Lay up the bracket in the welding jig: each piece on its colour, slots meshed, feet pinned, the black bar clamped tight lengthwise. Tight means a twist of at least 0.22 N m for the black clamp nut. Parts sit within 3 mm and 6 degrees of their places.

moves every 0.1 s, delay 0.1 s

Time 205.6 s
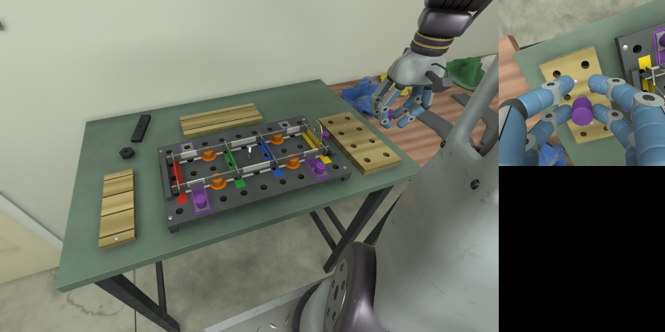C548 R574583360501600499400501503013t518485646i518514646m482518648r482482648e545472285

R435500507500538501500
R435500507501538501500r500509497
R436500507501538501500m500491497
R436500506500538501500r500510496
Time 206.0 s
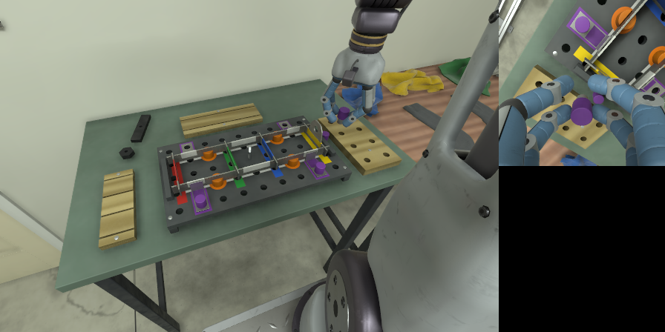C548 R547583363501600499417501556014t518485646i518514646m482517648r482482648e538471283

R435501507500538501500m500491496
R435501507500537501500m500490496r500511496
R435501507500537501500
R435501507500538501500m500489496r500511496
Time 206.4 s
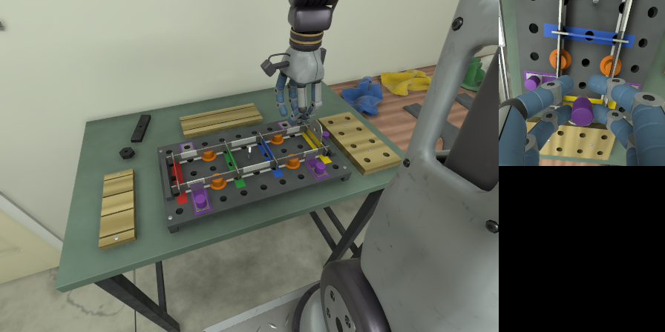C548 R520583365501600499459501591014t518485646i518514646m482517647r482483647e532471286

R435501507500538501500r500512496
R436501507500538501500m500488495
R436500507501538501500r500513496
R435500507501538501500m500488495
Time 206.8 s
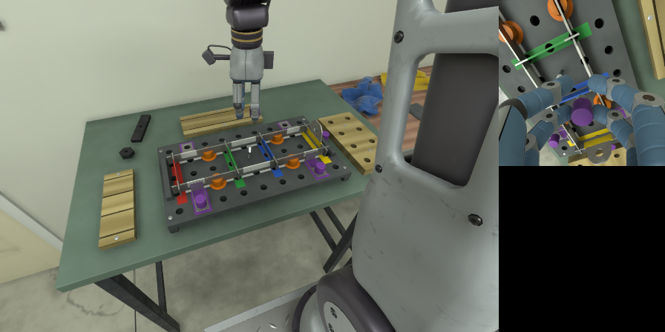C548 R492583368501600499513501599014t518485646i518514646m482517647r482483647e523474292

R436501506500537501500m500487495
R439508506500536501500r500514495
R443516506500534501500
R456529505500526501500m500486495r500515494
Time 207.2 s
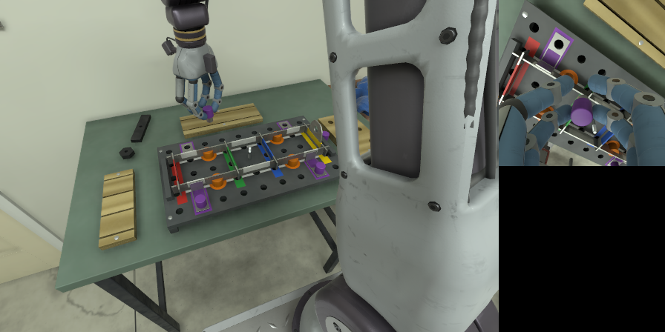C548 R465584370501600500562500578014t518485646i518514646m482517647r482483647e511479300

R471539503500518501500
R485539502500510501500m500485495
R494531501r500516494
R500517500
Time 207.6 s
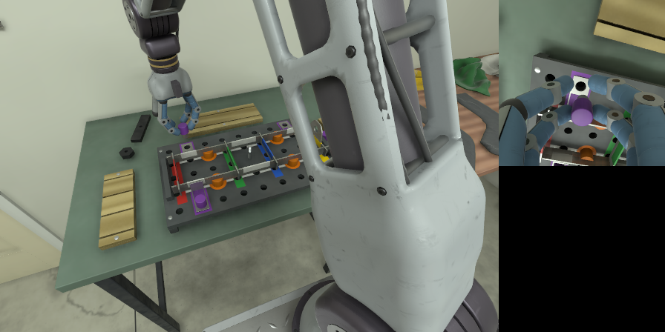C548 R451599372500600499582500557014t518485646i518514646m482517647r482483647e500486308

R501506500500500500500m500484494
hold
Rm500483494r500517493
hold
